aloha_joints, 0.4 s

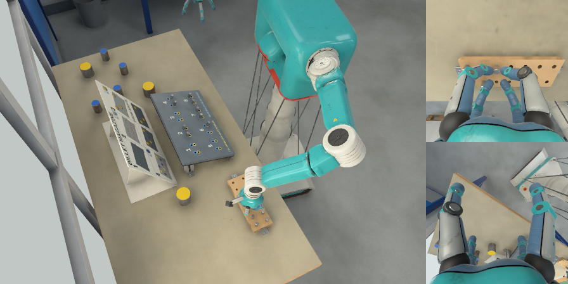R joints 58 101 -57 130 100 -80 -45, 322 -399 215, 0 0 -100, 0 100 0, 126, tips 0 -73 123, 72 0 123, 0 72 123, -72 0 123. L joints 68 94 -101 101 -83 52 -18, 362 532 64, 0 0 -100, 82 -57 1, 22, tips 0 17 123, 18 0 123, 0 -18 123, -18 0 123. Torso joints 513. Base. Camera 625 998 1303, -14 -52 -84, -97 26 0
[1.193, 1.639, -1.763, 1.761, -1.452, 0.911, -0.307, 0.17, 0.000, 0.017, 0.123, 0.018, 0.000, 0.123, 0.000, -0.018, 0.123, -0.018, 0.000, 0.123, 1.010, 1.756, -0.998, 2.266, 1.740, -1.403, -0.790, 1.00, 0.000, -0.073, 0.123, 0.072, 0.000, 0.123, 0.000, 0.072, 0.123, -0.072, 0.000, 0.123, 0.513, 0.000, 0.000, 0.000]

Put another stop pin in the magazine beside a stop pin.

[1.187, 1.629, -1.765, 1.755, -1.457, 0.908, -0.303, 0.18, 0.000, 0.017, 0.123, 0.018, 0.000, 0.123, 0.000, -0.018, 0.123, -0.017, 0.000, 0.123, 1.010, 1.755, -0.998, 2.266, 1.740, -1.403, -0.790, 1.00, 0.000, -0.073, 0.123, 0.072, 0.000, 0.123, 0.000, 0.072, 0.123, -0.072, 0.000, 0.123, 0.513, 0.000, 0.000, 0.000]
